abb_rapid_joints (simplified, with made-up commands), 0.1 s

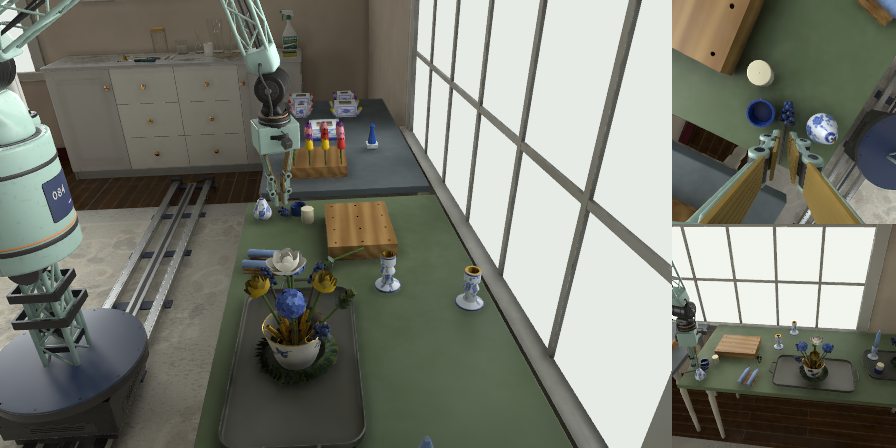R joints -4 53 111 13 18 61, 738 68 47, -3 7 -100, -94 -34 0, 14. Torso joints 158. Base. Camera 849 -1296 689, 4 88 -48, 100 -6 -3
MoveAbsJ [-3.6,52.7,111.1,13.5,17.9,60.8], v10, fine, tool0;
g_MoveTo 14.0;
Set_torso [157.5];
Set_base [0.0,0.0,0.0];

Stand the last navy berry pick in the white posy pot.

MoveAbsJ [-3.7,53.7,111.1,14.3,16.8,60.1], v80, fine, tool0;
Set_base [0.0,-0.1,0.0];
